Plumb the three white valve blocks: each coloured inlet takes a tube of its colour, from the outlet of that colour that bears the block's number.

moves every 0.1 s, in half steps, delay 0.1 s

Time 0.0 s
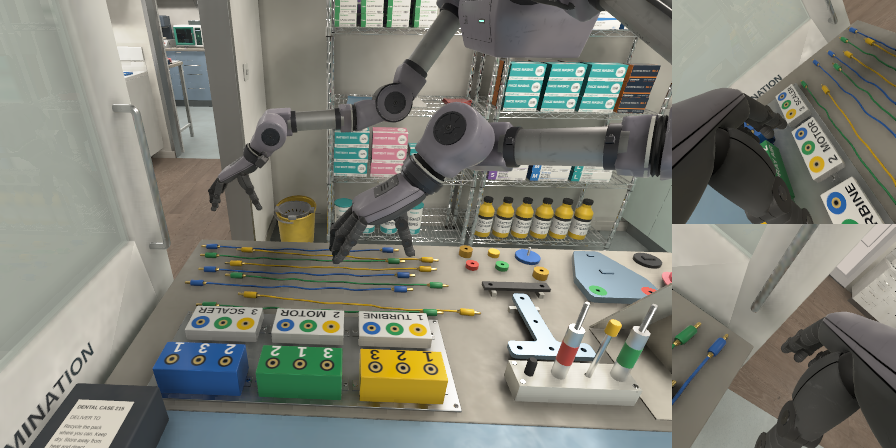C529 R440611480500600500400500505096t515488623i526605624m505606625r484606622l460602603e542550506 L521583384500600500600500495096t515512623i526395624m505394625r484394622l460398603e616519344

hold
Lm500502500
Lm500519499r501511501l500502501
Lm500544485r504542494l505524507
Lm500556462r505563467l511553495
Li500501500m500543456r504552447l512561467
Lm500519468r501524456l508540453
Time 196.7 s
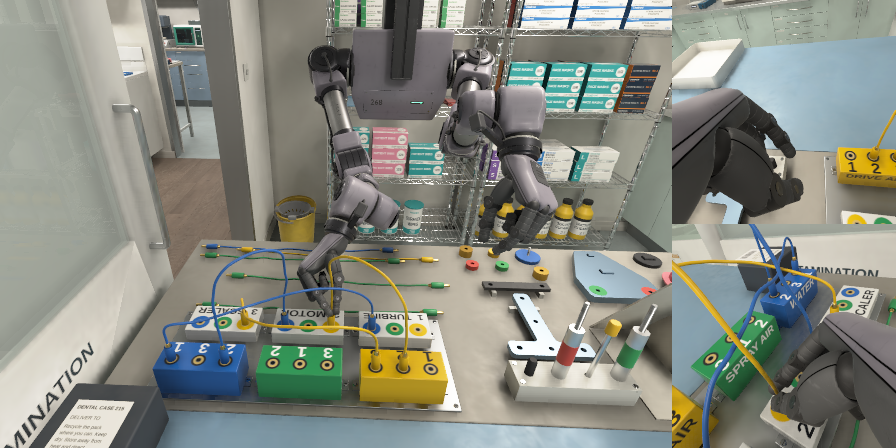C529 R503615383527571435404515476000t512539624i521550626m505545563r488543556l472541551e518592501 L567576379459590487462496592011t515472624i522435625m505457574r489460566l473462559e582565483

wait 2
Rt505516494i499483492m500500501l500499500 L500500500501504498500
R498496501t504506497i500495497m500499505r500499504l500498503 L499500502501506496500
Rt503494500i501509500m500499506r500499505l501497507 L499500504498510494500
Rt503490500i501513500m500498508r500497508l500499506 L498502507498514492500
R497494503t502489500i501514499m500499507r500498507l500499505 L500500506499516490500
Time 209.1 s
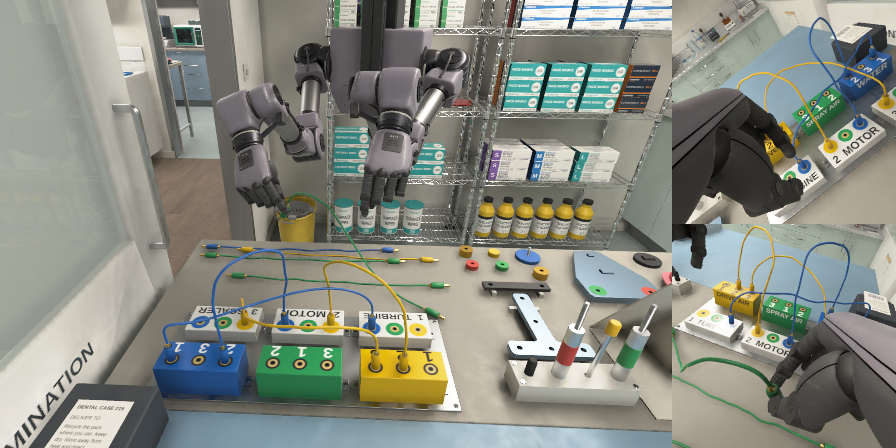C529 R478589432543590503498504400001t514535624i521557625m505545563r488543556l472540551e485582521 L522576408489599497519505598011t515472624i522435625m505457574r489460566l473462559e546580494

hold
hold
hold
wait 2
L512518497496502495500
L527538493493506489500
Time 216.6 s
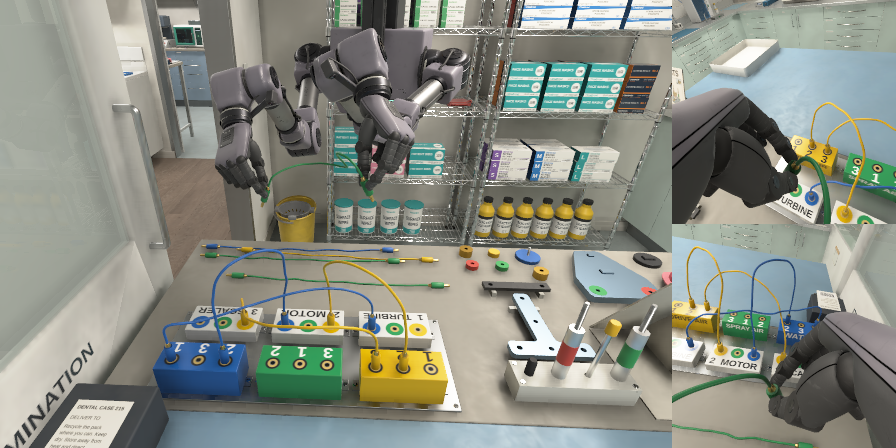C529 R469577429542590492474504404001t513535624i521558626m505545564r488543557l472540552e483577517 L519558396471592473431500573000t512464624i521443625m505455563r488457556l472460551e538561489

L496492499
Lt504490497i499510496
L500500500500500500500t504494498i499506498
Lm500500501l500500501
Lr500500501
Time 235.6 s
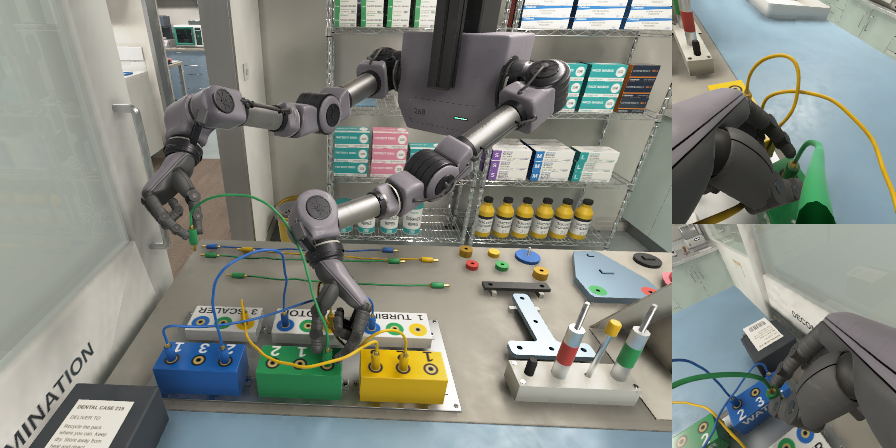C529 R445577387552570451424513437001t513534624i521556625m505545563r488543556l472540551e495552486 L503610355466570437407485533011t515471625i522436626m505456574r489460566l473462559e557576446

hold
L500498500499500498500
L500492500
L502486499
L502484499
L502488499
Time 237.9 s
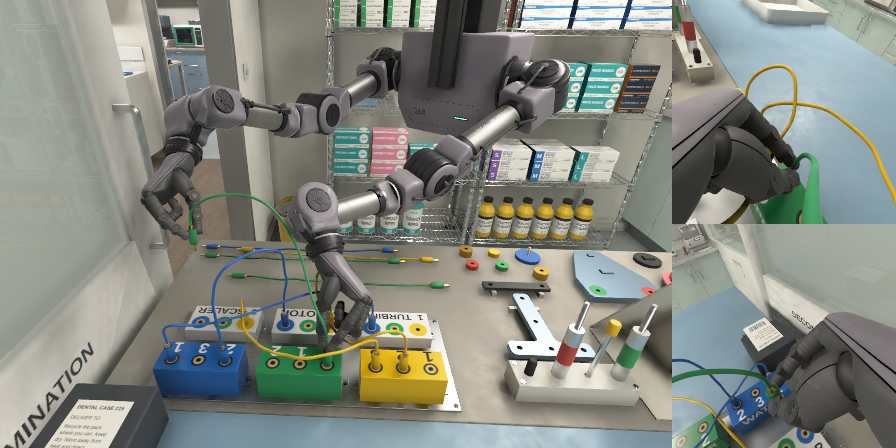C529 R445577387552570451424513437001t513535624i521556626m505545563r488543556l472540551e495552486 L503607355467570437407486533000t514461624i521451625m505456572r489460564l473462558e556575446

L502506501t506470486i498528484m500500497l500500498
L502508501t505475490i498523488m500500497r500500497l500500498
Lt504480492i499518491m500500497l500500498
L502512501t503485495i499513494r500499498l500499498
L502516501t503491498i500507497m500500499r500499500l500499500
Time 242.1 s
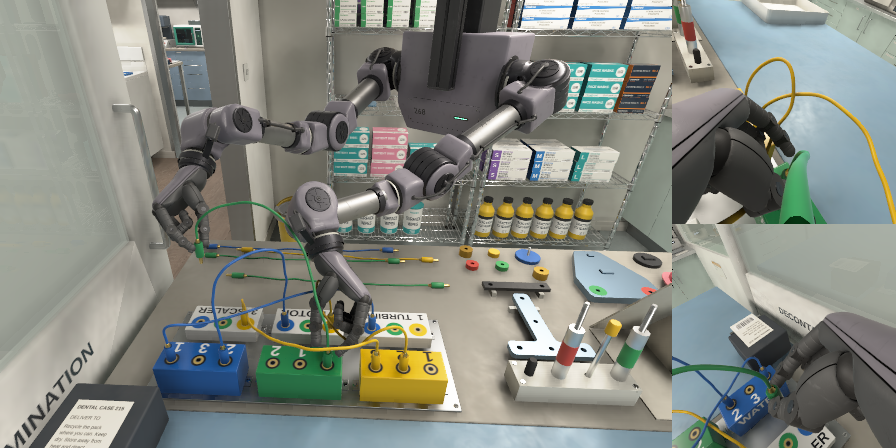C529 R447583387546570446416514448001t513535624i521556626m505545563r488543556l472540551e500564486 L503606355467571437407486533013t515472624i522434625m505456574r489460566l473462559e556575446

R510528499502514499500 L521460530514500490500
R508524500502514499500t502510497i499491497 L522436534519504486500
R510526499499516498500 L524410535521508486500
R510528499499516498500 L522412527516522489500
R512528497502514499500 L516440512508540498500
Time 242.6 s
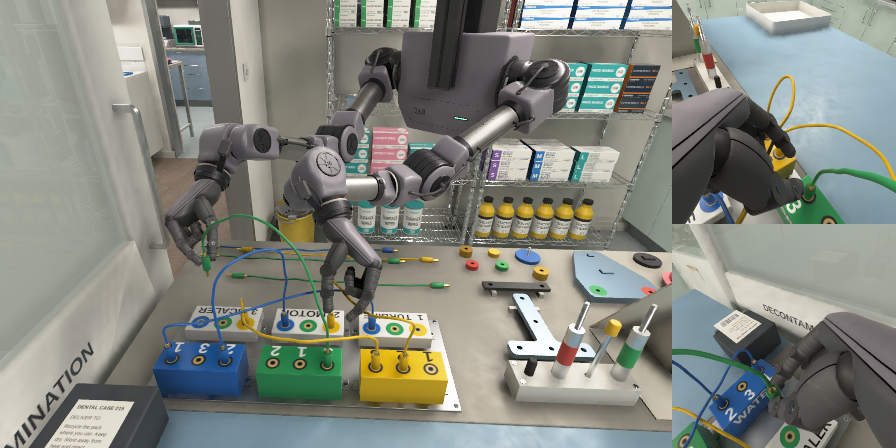C529 R449589387540571441411515458001t513535624i521556626m505545563r488543556l472540551e507571486 L508596362471578445407489534011t515472624i522435625m505456574r489460566l473463559e555576449

R512530499502514499500 L511476501501554504500
R510532499500514500500 L509494494498558507500
R508534500499514498500 L506502490496558507500
R508532498500512500500 L503506487494560508500
R506534500502508499500 L501508487494558510500
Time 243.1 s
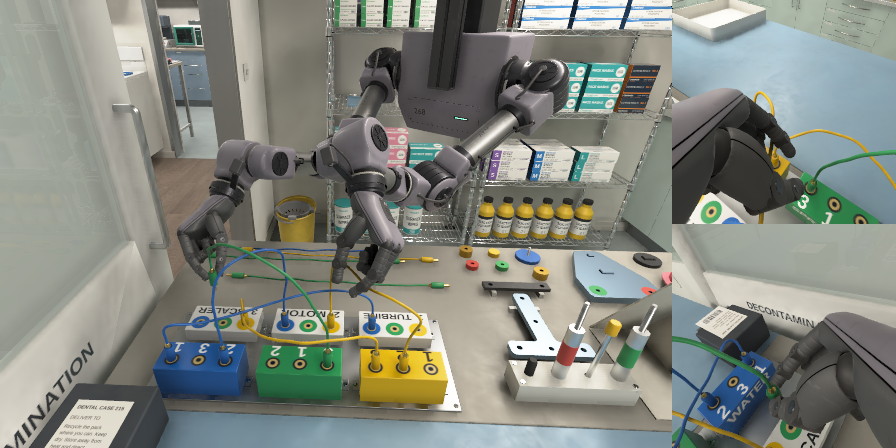C529 R452598386532570436406516471001t513535624i521556626m505545563r488543556l472540551e512576486 L510586364450580466430486571011t515472624i522435625m505456574r489460566l473463559e560586453

R504532499502506499500 L503510487496558509500
R502534499 L500510485496558509500
R502534499500502500500 L500510484494558510500
R500532500 L500512485496556509500
R500528500 L501510487496550509500
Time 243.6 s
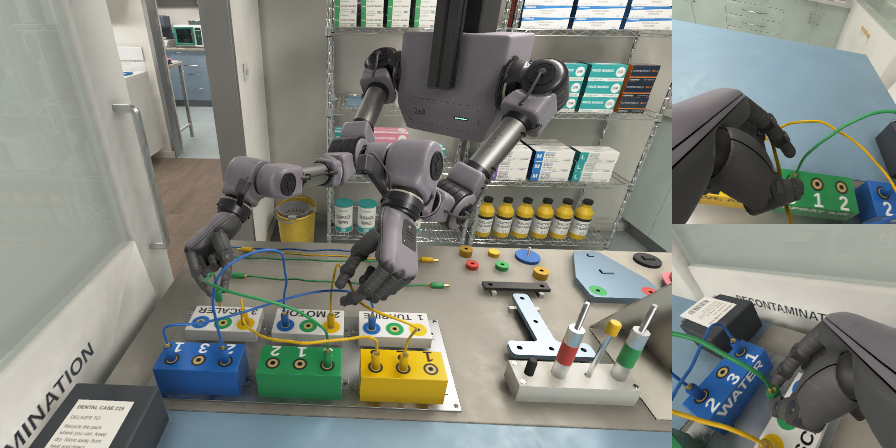C529 R453606386529571435404517476001t513535624i521556626m505545563r488543556l472540551e514579486 L510588362433574494476486596011t515472624i522435625m505456574r489460566l473463559e571595447

R500520500 L499506490498538507500
R500514500 L500506494499526504500
R500508500 L499504498501514502500
L499502498501506502500
hold
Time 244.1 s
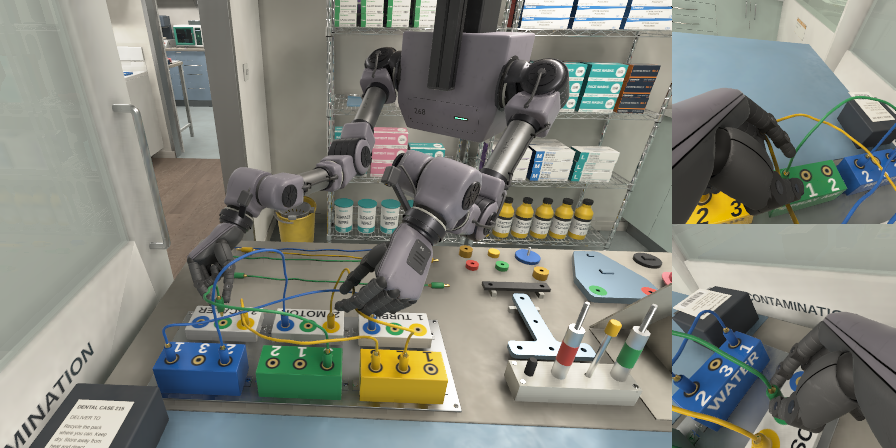C529 R453611386529571435404517476001t513535624i521556626m505545563r488543556l472540551e514580487 L509589361431571513506488599011t515472624i522435625m505456574r489460566l473463559e580597439

hold
R500500500
hold
R500504500
R502508499
R502514501
R500516500
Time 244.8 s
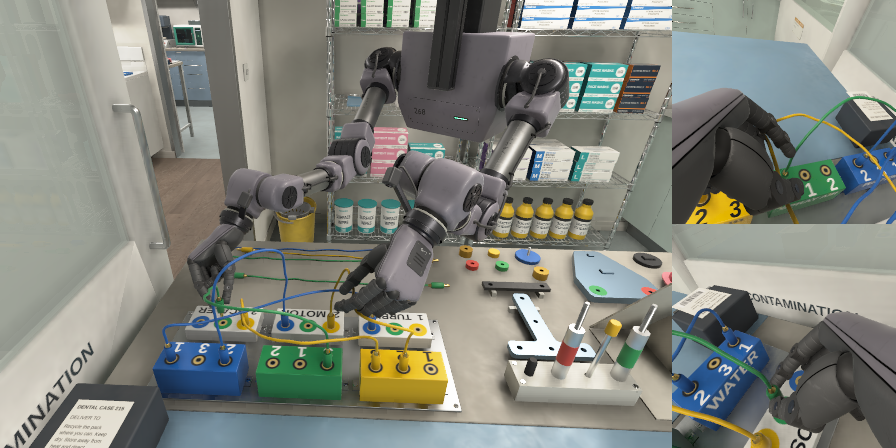C529 R453612386529571435404517476001t513535624i521556626m505545563r488543556l472540551e515580487 L509589360430570514507488599011t515472624i522435625m505456574r489460566l473463559e581597438

R500516500
R500514500
R500512500
R500508500t504510497
R500504500
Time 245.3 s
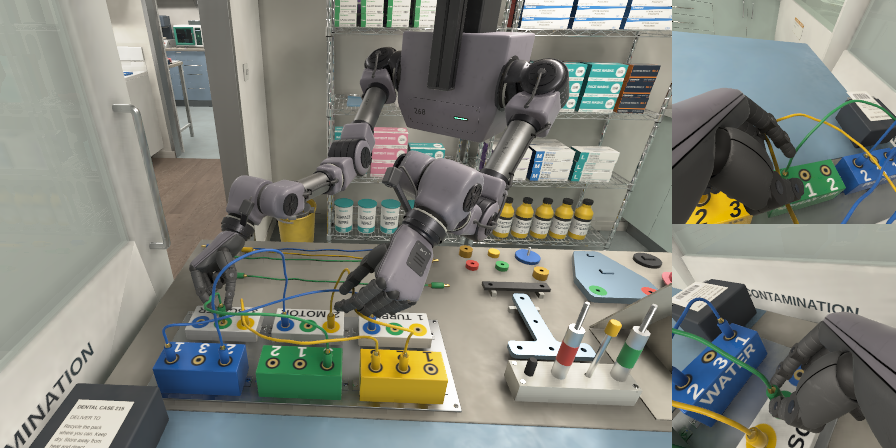C529 R453616386529571435404517476001t513535624i521556626m505545563r488543556l472540551e514580487 L509589360430570514507488599011t515472624i522435625m505456574r489460566l473463559e581597438

hold
hold
hold
R501508502t503511497i499488495
R501512502t503512497
R501514502t503513496i499487494
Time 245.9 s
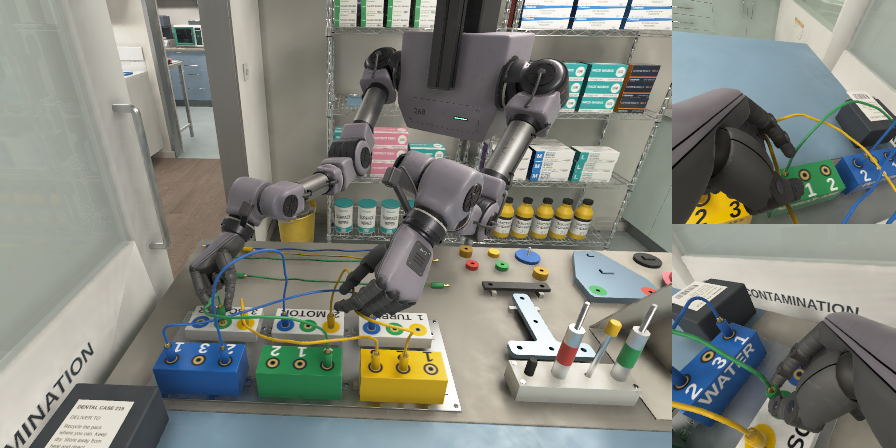C529 R453616386528571435404516476001t514535624i521556626m505545563r488543556l472540551e514581487 L509589360430570514507488599011t515472624i522435625m505456574r489460566l473463559e581597438

R501516502t504517495i499485494
R501520502t504520493i499484493
R503522503t503522492i498481492
R503520503t503524490i498478489
R504524505t503526489i498476488
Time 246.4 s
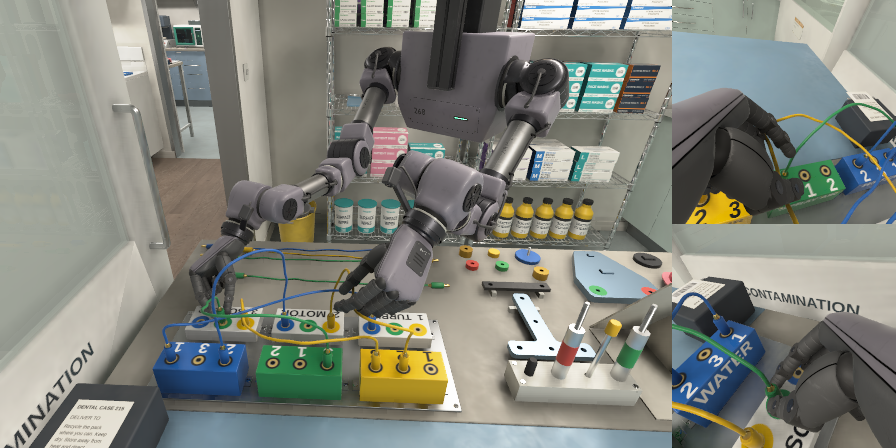C529 R452618386528570435404516476001t514535624i521556625m505545563r488543556l472540551e514581488 L509589360430570514507488599011t515472624i522435625m505456574r489460566l473463559e581597438

hold
R505522505
hold
hold
hold
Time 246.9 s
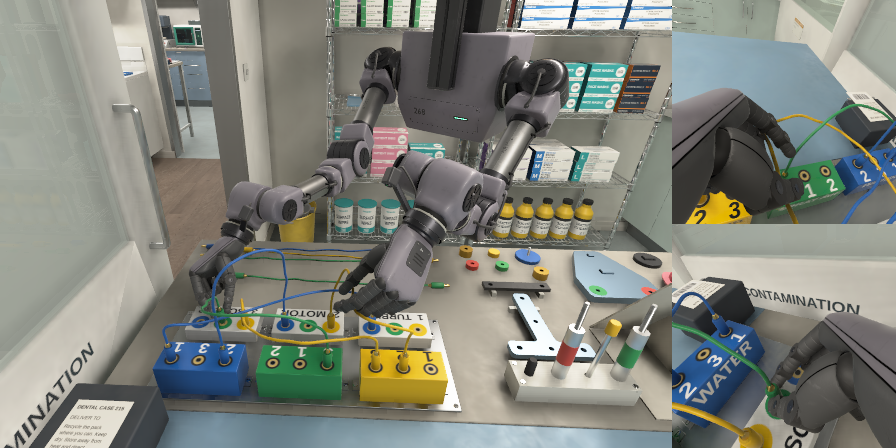C529 R452618386528570434404516476000t514535624i521555625m505545563r488543556l472540551e514581488 L509589360430570514507488599011t515472624i522435625m505456574r489460566l473463559e581597438

R503514503t502516495i499485494
R502506501t500503499i500497499
R502500499t500499500i500501500
R502494499501500502500
R501488498t500499500
R499482498i500500499
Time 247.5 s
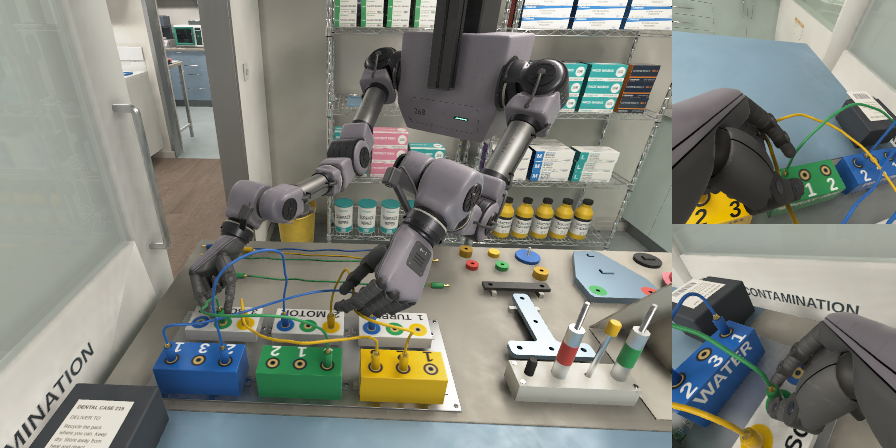C529 R453618386528571435404516476004t514533624i521558626m505545563r488543556l472540551e514580487 L509589360430570514507488599011t515472624i522435625m505456574r489460566l473463559e581597438

R499478496499500502500t500496500i500503500
R499480498t501494500i501507500m500499505r500498504l500499503
Rt501496500i500506500m500498507r500499505l501498505
R500496500t501499500m500498508r500499505l501498506
Ri500501500m500500506r500499506l500499505
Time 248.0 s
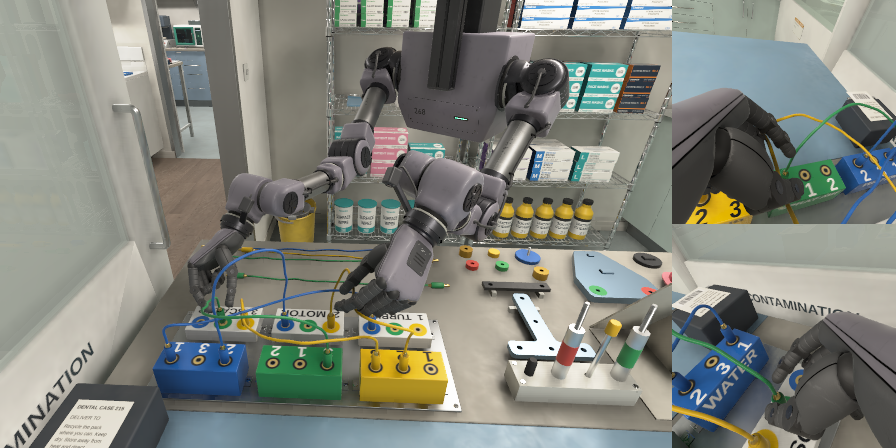C529 R452614386527571435404515476011t514528624i522564625m505543568r488541560l473538555e514580487 L509589360430570514507488599011t515472624i522435625m505456574r489460566l473463559e581597438

Rm500500504r500499505
Rt500502500m500501503r500499504l500500502
Rt500505500i499496500
Rr500500501l500500501
Rt500504500i499496500
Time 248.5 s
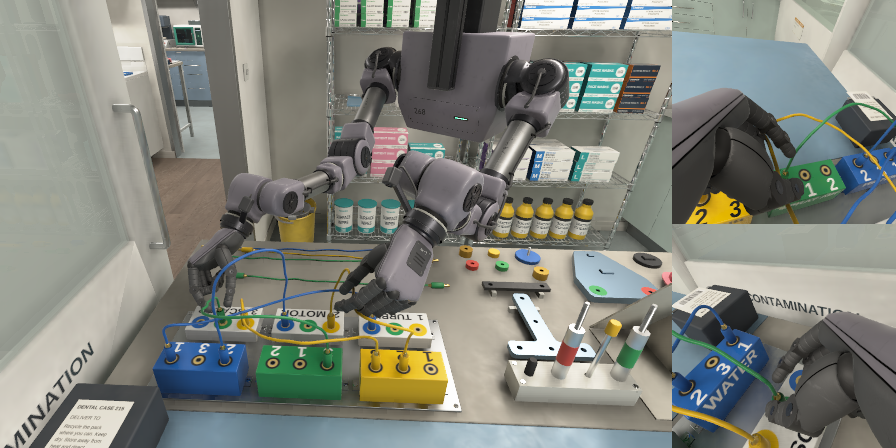C529 R452614386527571435404515476007t515532624i522562625m505544574r489540566l473538559e514580487 L509589360430570514507488599011t515472624i522435625m505456574r489460566l473463559e581597438

Rt500504500i499495500
Rt500504500
Rt500504500i499495500
R502500499t500504500i499495500
Rt500505500i499495500
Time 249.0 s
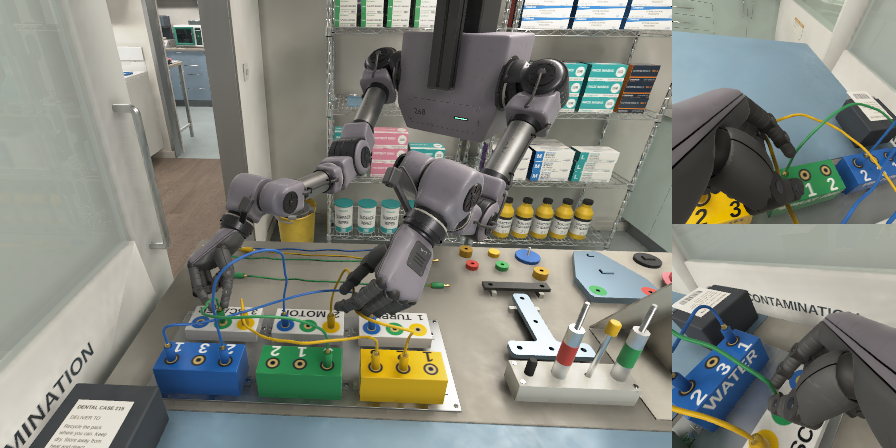C529 R452614386527571435404515476000t515537624i521556626m505544574r489540566l473538559e514580487 L509589360430570514507488599011t515472624i522435625m505456574r489460566l473463559e581597438

Rt500499500i499494500
Rt501507498i499492497
R500502500t502522492i498478490m500500497r500500498l500500498
Rt504532486i498472484r500500497
Rt503527490i498478489m500500497l500500497
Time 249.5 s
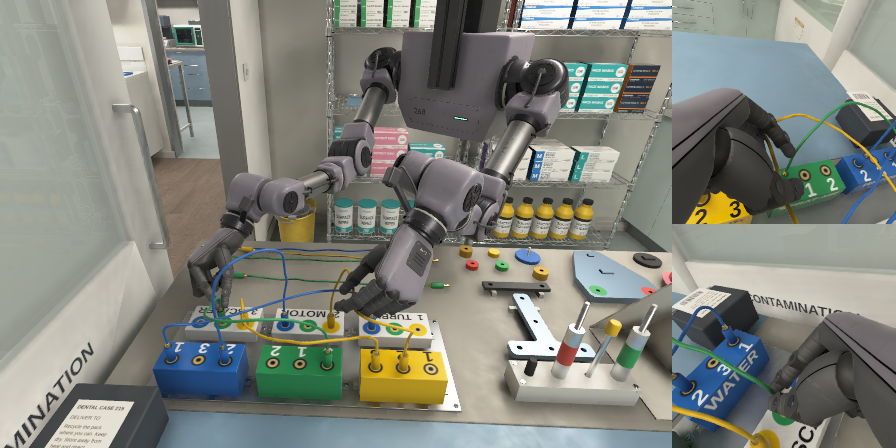C529 R453613385527570435404515476000t514539625i521549625m505544573r489540565l473538558e515580487 L509589360430570514507488599011t515472624i522435625m505456574r489460566l473463559e581597438

Rt504518493i499485493m500500497r500500497
R500504500t504510497i499491496m500500497r500500497l500500498
R500506500t505504499i500495498r500501498l500501499
R500508500m500499500r500501500
R502510499
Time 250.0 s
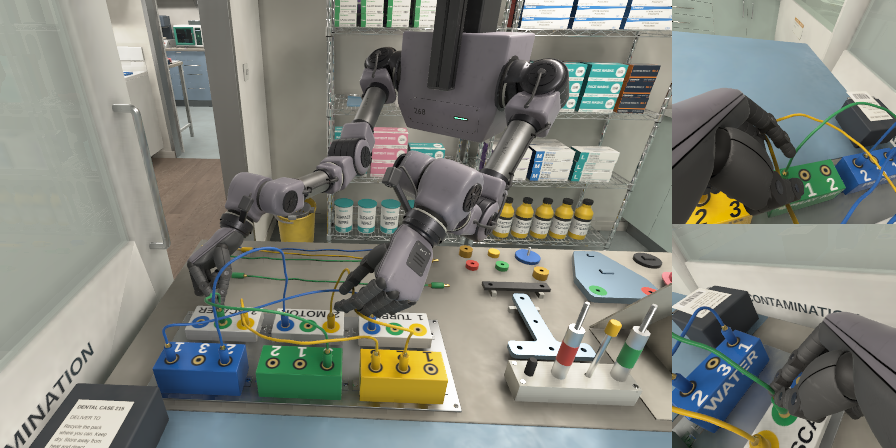C529 R452613386527571435404515476000t511545623i521548625m505544569r489541561l473538556e514580487 L509589360430570514507488599011t515472624i522435625m505456574r489460566l473463559e581597438

R502516501
R505520503
R505526505
R507532504
R508536506
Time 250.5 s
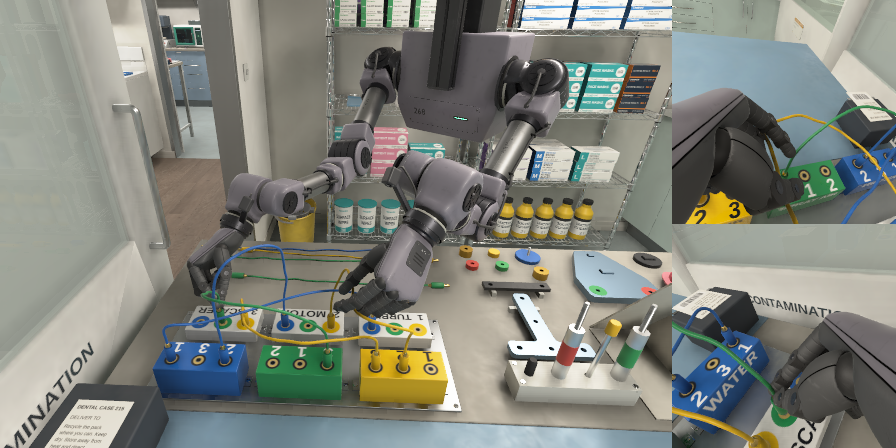C529 R452613386527570434404514476000t512544623i521548625m505543569r488541562l473539556e515581487 L509589360430570514507488599011t515472624i522435625m505456574r489460566l473463559e581597438

R508540508
R511546509
R511550509
R513556511
R515554510
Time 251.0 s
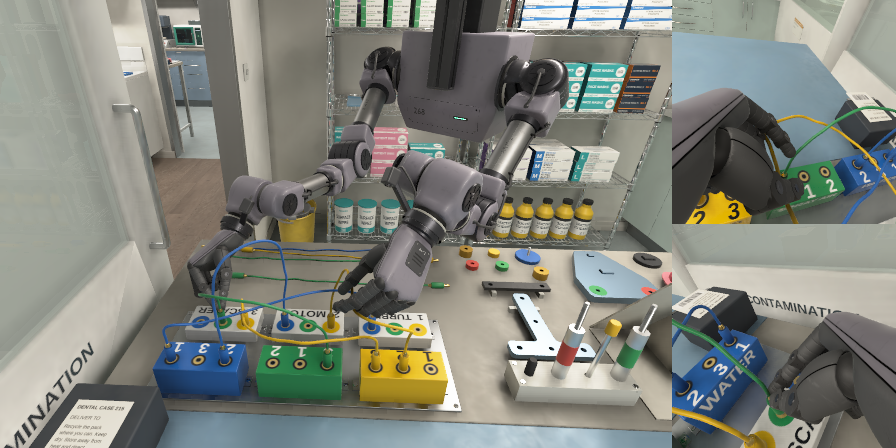C529 R452615387527570433404514476000t517540625i521549625m505543569r488541562l473539556e515582488 L509589360430570514507488599011t515472624i522435625m505456574r489460566l473463559e581597438

Rt498510497i500492497m500501501r500499501l500499501
R515546502t497509497i499493497
hold
R512508491500500500500t500506498
hold
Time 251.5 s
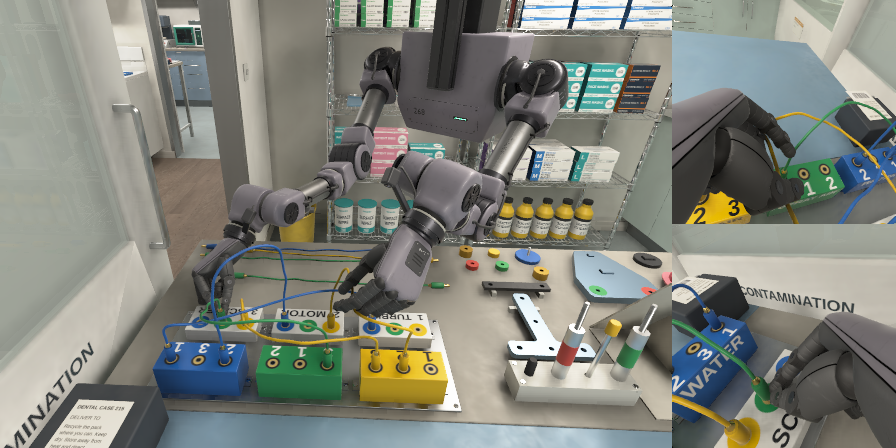C529 R452621389527571434404514476000t515543624i521550625m505544570r489540562l473538556e515584489 L509589361430570514507488599011t515472624i522435625m505456574r489460566l473463559e580597438

R512506492
R509504494t501504499i499495498
R503502497t501495500i500503500m500500502r500500502l500500502
R501502498t501488500i501512500m500500504r500500503l500500503
R499502498t501487500i501514500r500500503
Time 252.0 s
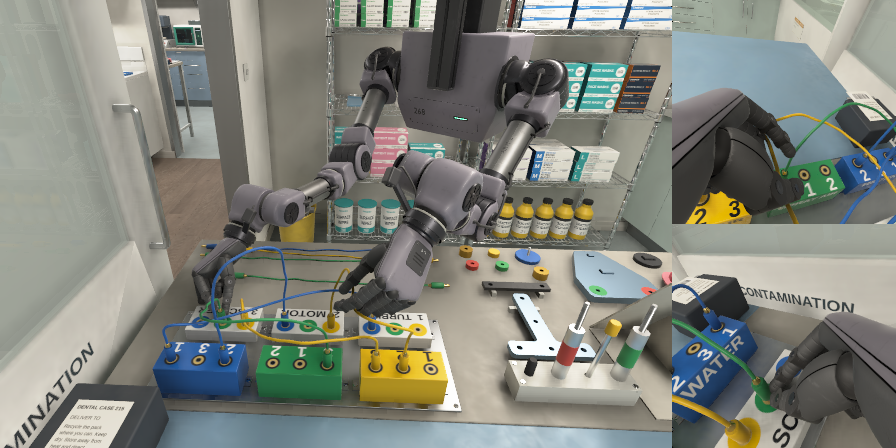C529 R452621389527571434404514476000t514540624i521552625m505544571r489540563l473538557e515584489 L509589361430570514507488599011t515472624i522435625m505456574r489460566l473463559e581597438

R499500498i501515500
Ri501506500
Ri500501500
hold
hold
hold
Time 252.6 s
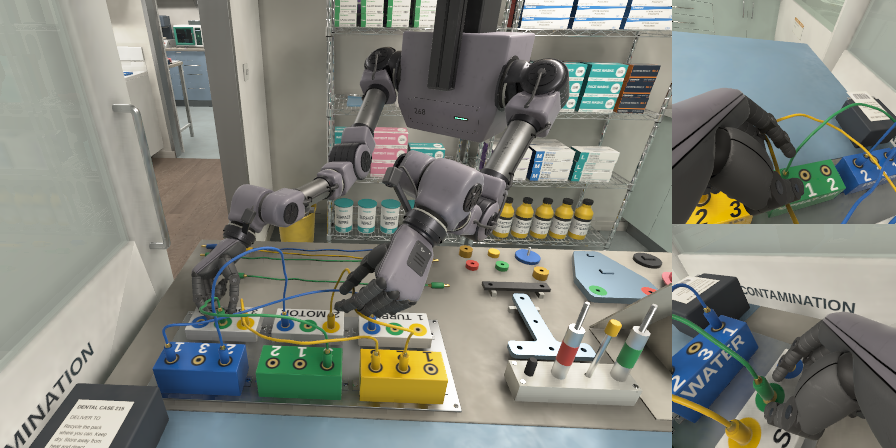C529 R452621388527570434404515476011t515528624i522565625m505544574r489540566l473538559e515584489 L509589360430570514507488599011t515472624i522435625m505456574r489460566l473463559e581597438

hold
R499500502
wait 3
R499500498
R501496496
R502492493
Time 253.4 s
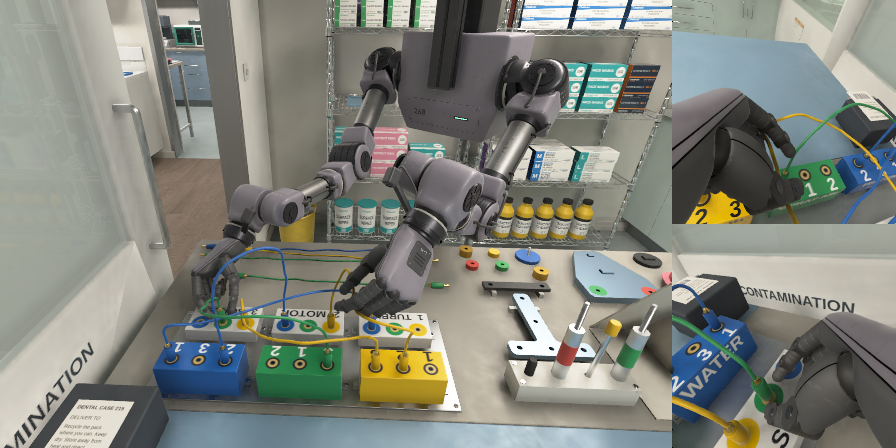C529 R452621389527570434404515476011t515528624i522565625m505544574r489540566l473538559e515584489 L509589360430570514507488599011t515472624i522435625m505456574r489460566l473463559e581597438

R504490493
R502492493
R502492493
R502494493
R501496496
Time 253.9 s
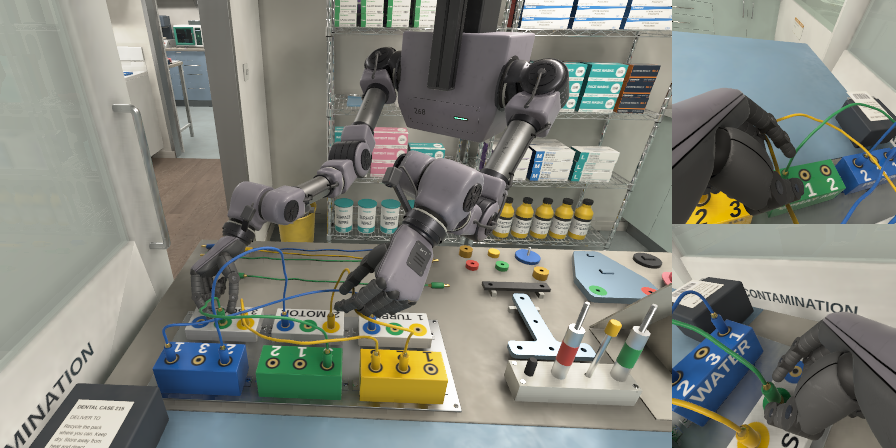C529 R453618387527570434404514476011t515528624i522565625m505544574r489540566l473538559e515582488 L509589360430570514507488599011t515472624i522435625m505456574r489460566l473463559e581597438

hold
R500498500
hold
hold
R499492498t500501500i500499500
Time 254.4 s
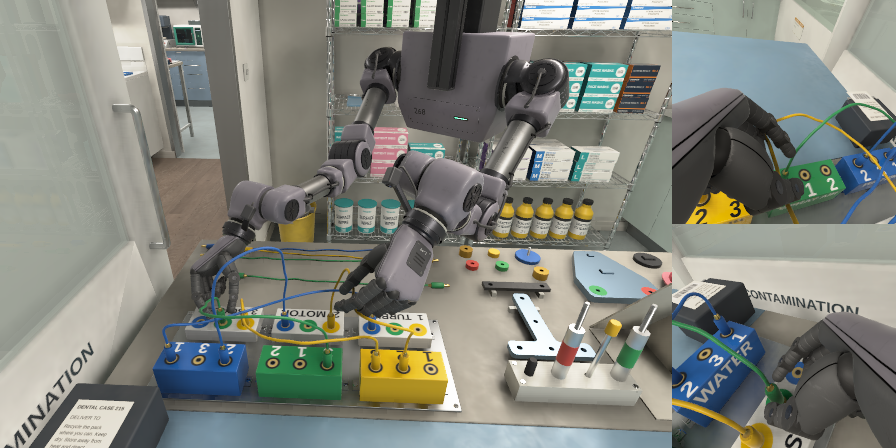C529 R453618386527570434404515476011t515528624i522565625m505544574r489540566l473538559e515581488 L509589360430570514507488599011t515472624i522435625m505456574r489460566l473463559e581597438

R501484496t500504499i500497499
R501478496t500501500i500499500
R501480496
Rt500498501
R499494498
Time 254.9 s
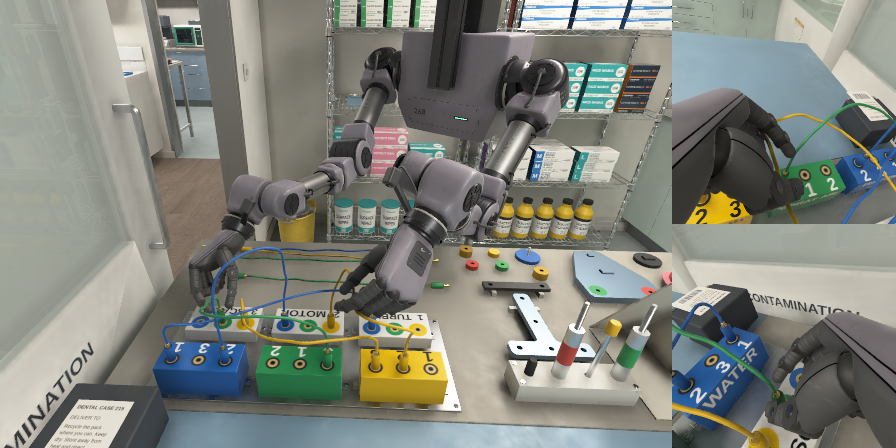C529 R453614385527570434404514476009t515530624i522564625m505544574r489540566l473538559e515580487 L509589360430570514507488599011t515472624i522435625m505456574r489460566l473463559e581597438

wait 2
Rt500503500i500499500
Rt500506500i500496500
R500502500t500506500
Rt500506500i500496500
Rt500505500i500496500
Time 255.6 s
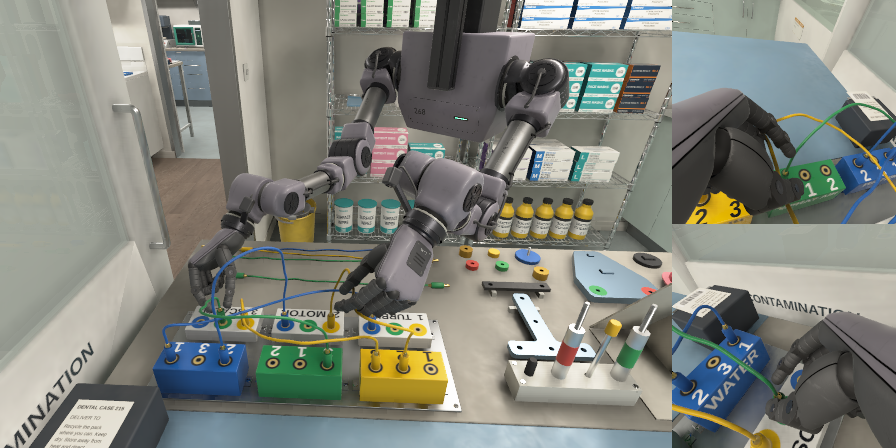C529 R453614385527570434404515476004t515533625i522561625m505544574r489540566l473538559e515580487 L509589360430570514507488599011t515472624i522435625m505456574r489460566l473463559e581597438

Rt500505500i500496500
Rt500505500i500495500
Rt500501499i500495500
Ri500495500
Rt500502499
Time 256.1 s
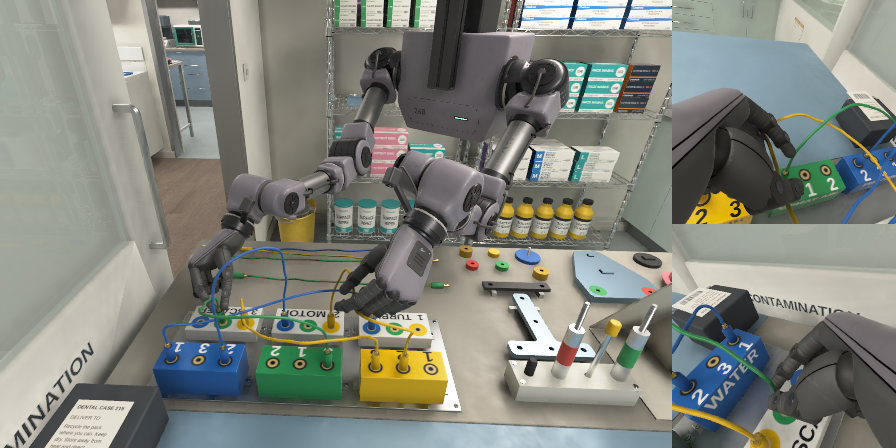C529 R453614385527570434404515476000t515538625i521555626m505544574r489540566l473538559e515580487 L509589360430570514507488599011t515472624i522435625m505456574r489460566l473463559e581597438

R500502500t501516496i499488495m500500498r500500499l500500499
R501504502t503524492i499481490m500500497r500500497l500500497
R501508502t502520493i499485492
R501512502t503522491i499481490m500500497r500500497
R501518504t503525489i498478489m500500497r500500497l500500498
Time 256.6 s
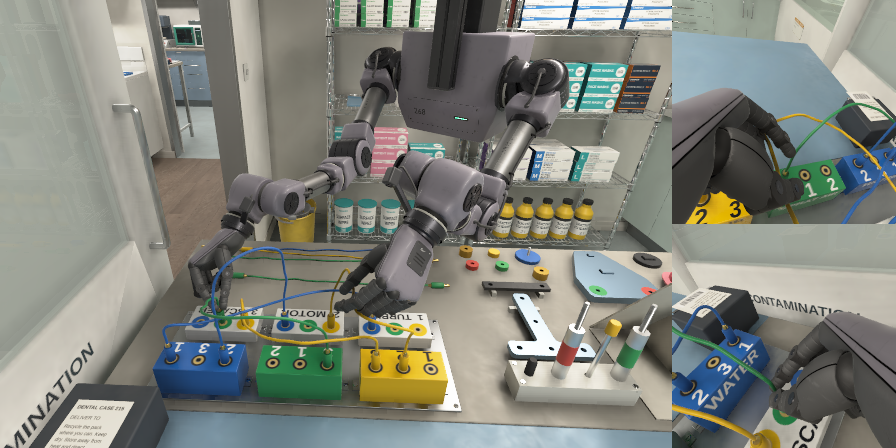C529 R453614385527570434404514476000t515540625i521553625m505544572r489540563l473538557e515580487 L509589360430570514507488599011t515472624i522435625m505456574r489460566l473463559e581597438

R502522506t504528487i498476487m500500497l500500498
R504528507t505531485i498473484m500500497r500500497l500500498
R506534509t506534482i498471482m500500497r500501497l500501498
R507538511t506536481i498471481m500500497l500501498
R509544510i498474483m500500497r500501498l500501498
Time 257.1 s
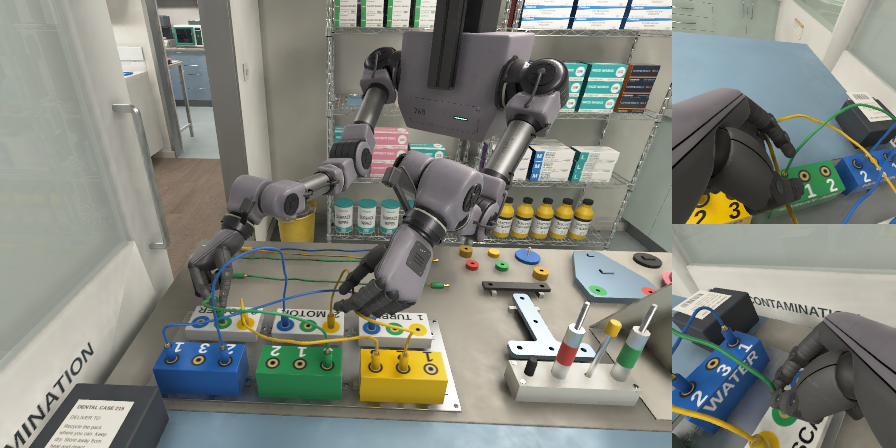C529 R452614385526569433404513476000t513541624i521548623m505544567r489541559l473538554e515581488 L509589360430570514507488599011t515472624i522435625m505456574r489460566l473463559e581597438

R509550512m500500497r500501498l500501498
R510556514
R512560515
R512560515
hold
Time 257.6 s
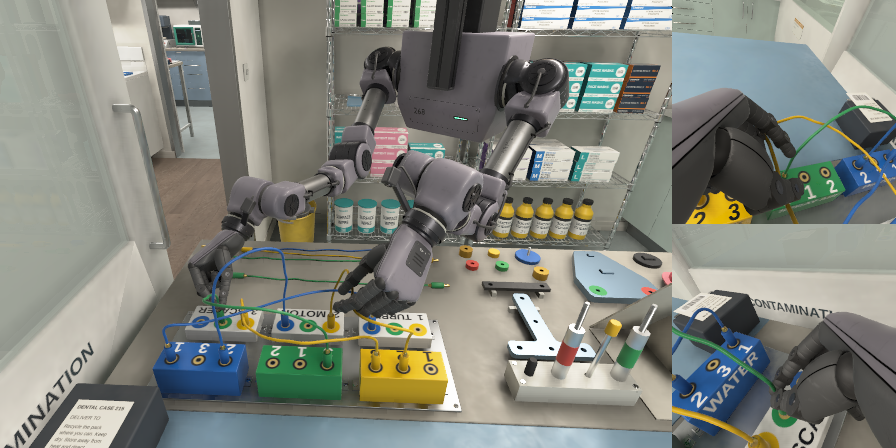C529 R452614385526568432404512476000t513540624i520548623m505544563r488542556l472539552e516583488 L509589360430570514507488599011t515472624i522435625m505456574r489460566l473463559e581597438

hold
R508540508t506532484i498478486m500501500
R504522505t504515493i500492495m500500504r500499504l500499503
R502510501t502495499i501510501m500501507r500499505l500498507
R500504500t502488500i501516502m500501508r500499505
R500502500t503486500i502519503m500500506r500499506l500499505
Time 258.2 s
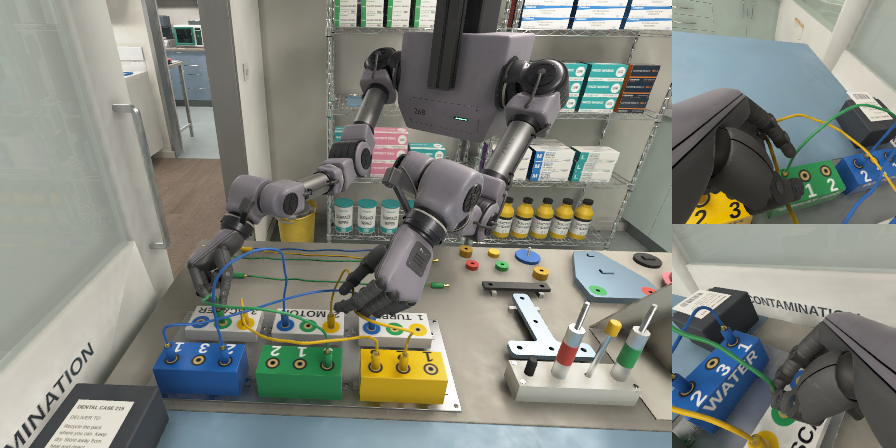C529 R452614386527570434404514476000t513540624i521549622m505544567r488541559l473538554e515581487 L509589360430570514507488599011t515472624i522435625m505456574r489460566l473463559e581597438

Rt501489501i501514502m500499504r500499505
Rt500496501i500504501m500499503
Rt500500501i500498500m500499502
R500500500t500502500
R500502500
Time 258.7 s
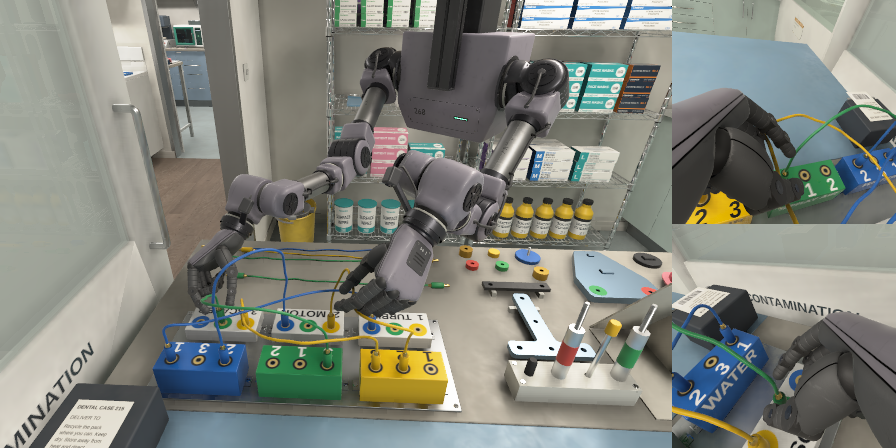C529 R452614386527570434404515476014t515527625i522567626m505544574r489540566l473537559e514580487 L509589360430570514507488599011t515472624i522435625m505456574r489460566l473463559e580597438

R500504500
R501510502
R501514502
R501514504
R501512502
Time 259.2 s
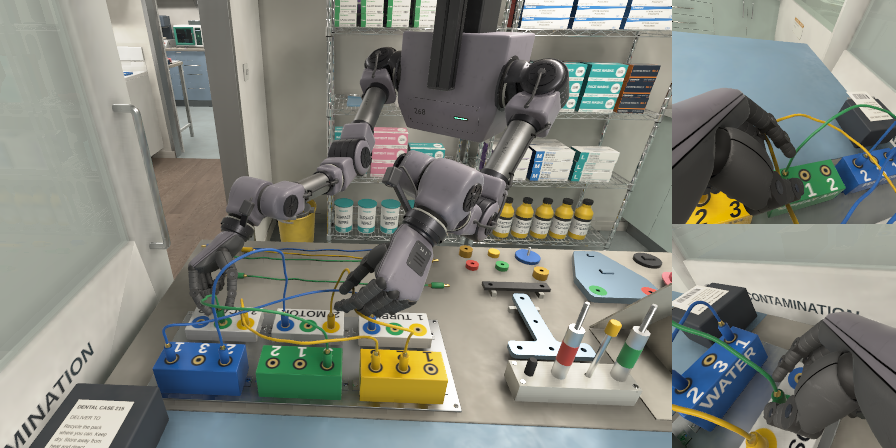C529 R452616386527570434404515476011t515528624i522565625m505543575r489540566l473537559e514580487 L509589360430570514507488599011t515472624i522435625m505456574r489460566l473463559e581597438

R501510502
R501508502
hold
hold
hold
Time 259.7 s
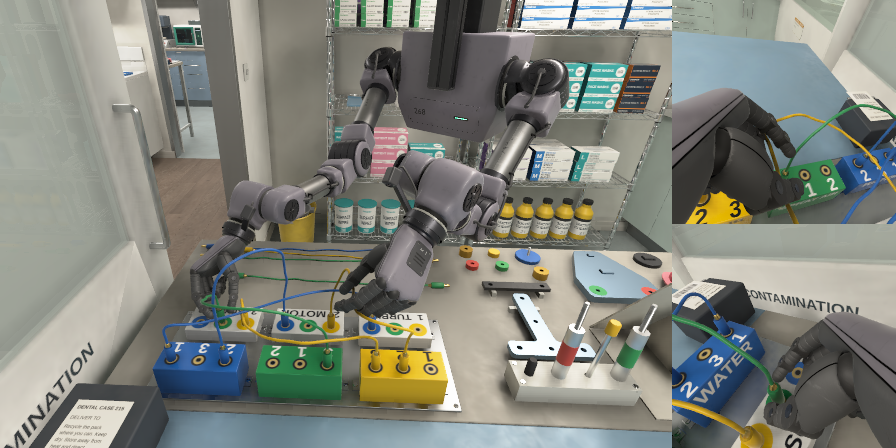C529 R453618386527570434404515476011t515528624i522565625m505543575r489540566l473537559e515581488 L509589360430570514507488599011t515472624i522435625m505456574r489460566l473463559e581597438

R499492498t500501500
R498484499t500505499i500495499m500500499r500500499l500500499
R497478497t500501500i500499500r500500501l500501500
R498480499
R498486499r500500501l500500501
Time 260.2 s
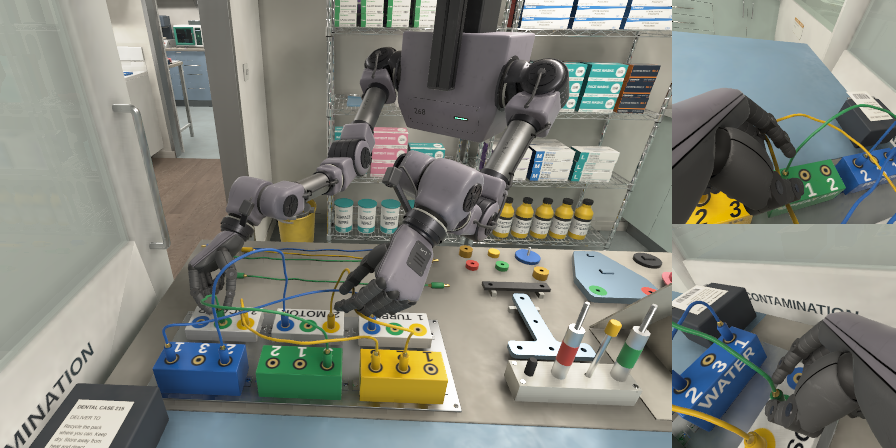C529 R452615386527570434404515476007t515531624i522562625m505543574r489540566l473538559e514581487 L509589360430570514507488599011t515472624i522435625m505456574r489460566l473463559e581597438

Rm500500501
R500500500
hold
Rt500502500i500499500
Rt500505500i500496500
R500502500
Rt500505500i500496500
